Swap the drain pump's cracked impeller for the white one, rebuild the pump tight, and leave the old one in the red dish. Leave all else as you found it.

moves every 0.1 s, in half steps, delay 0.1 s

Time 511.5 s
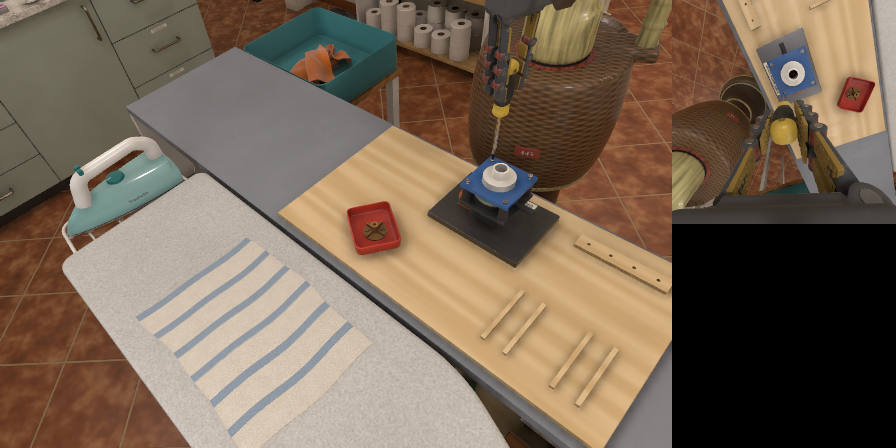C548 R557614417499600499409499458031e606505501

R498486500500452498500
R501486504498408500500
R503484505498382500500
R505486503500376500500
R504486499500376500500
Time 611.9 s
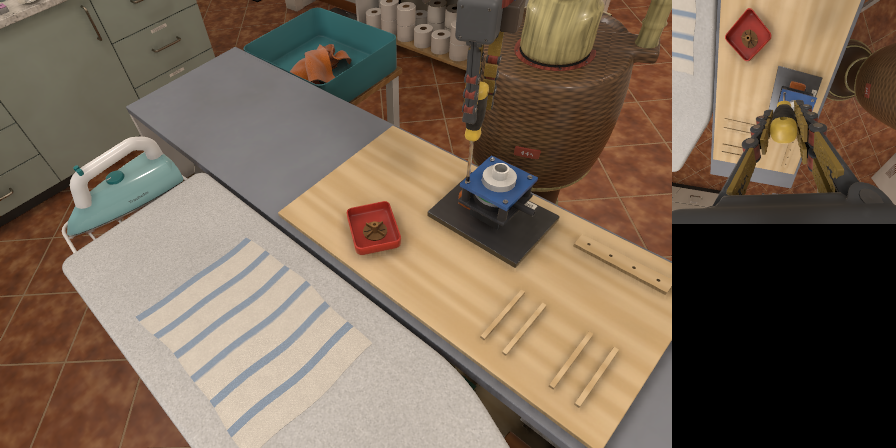C548 R542613404500600500548501588030e596508487

R501502506502628500500
R501502506502628500500
R502502508500628500500
R502502508500628500500
R503502505500628500500
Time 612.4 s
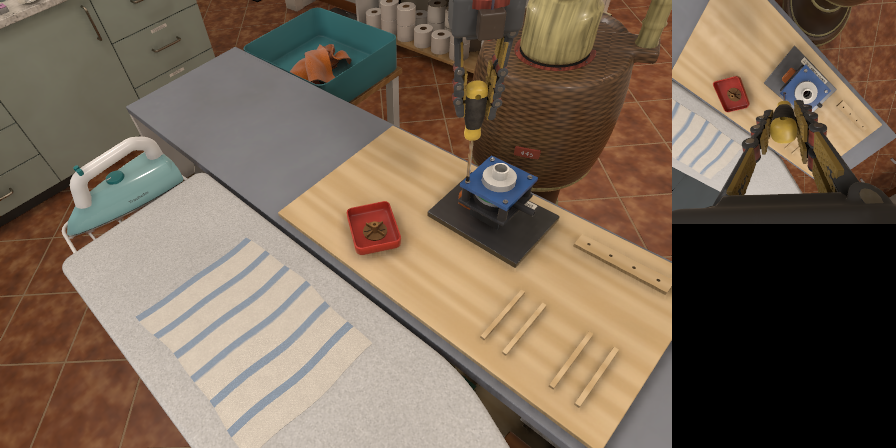C548 R542613404500600500600500498030e596508487

R503502503502628500500
R503502503502628500500
R503502503502628500500
R503502503500628500500
R503502503500628500500
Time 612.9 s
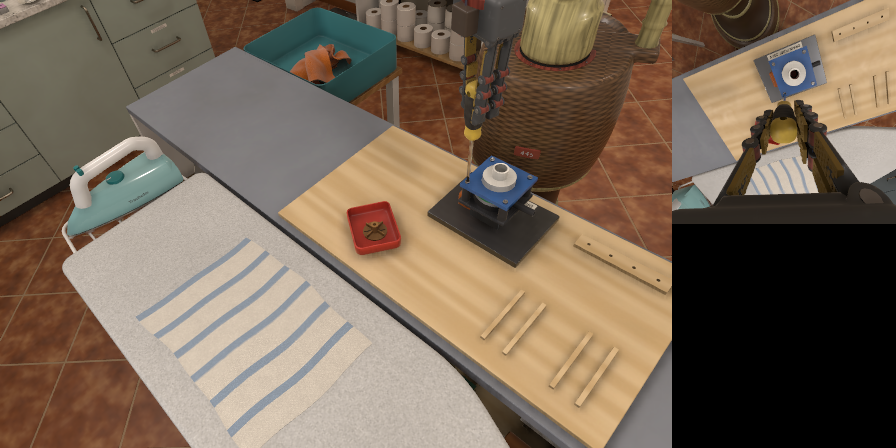C548 R543613404500600500535500406030e596508487

R502502501502630500500
R502502501502630500500
R502502501502628500500
R500502502502628500500
R500502502502628500500
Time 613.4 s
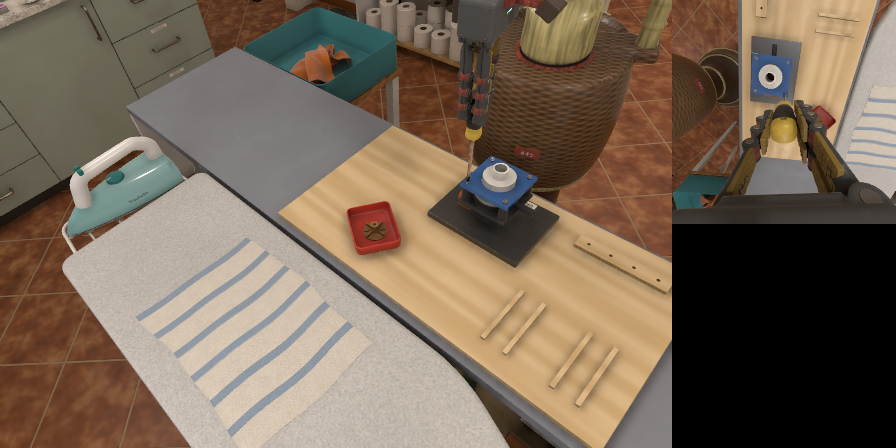C548 R543613403500600499433499426030e597508487

R499502502502628500500
R499502502502628500500
R499500502502620500500
R499496502502580500500
R501492504500528500500
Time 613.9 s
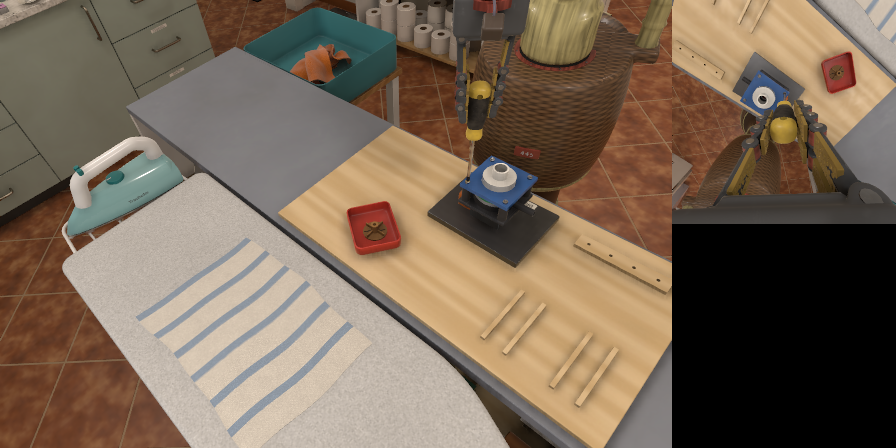C548 R543613403500600500402500521030e596508487

R501490506500460500500
R503492505500408500500
R503496505500380500500
R501498504500374500500
R501496506498374500500
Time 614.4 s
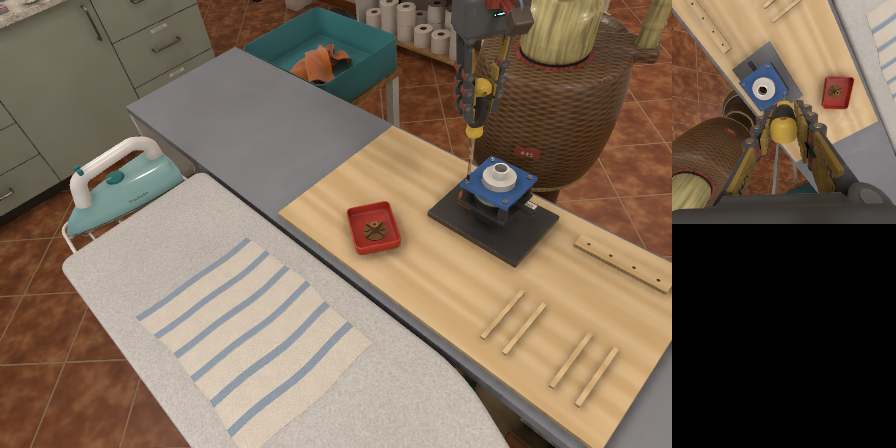C548 R543613403500600500406500466030e597508487

R499496506498374499500
R500496508500374500500
R498496507500374500500
R499496504500374500500
R497496505500374500500
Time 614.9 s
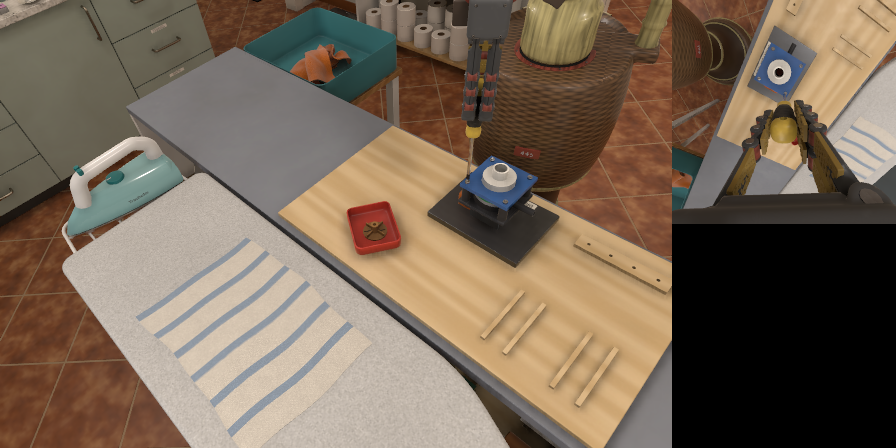C548 R543613404500600500476500403030e597508488

R497496505498374500500
R497496505498374500500
R497498503498374500500
R497498503500374500500
R498496500500374500500
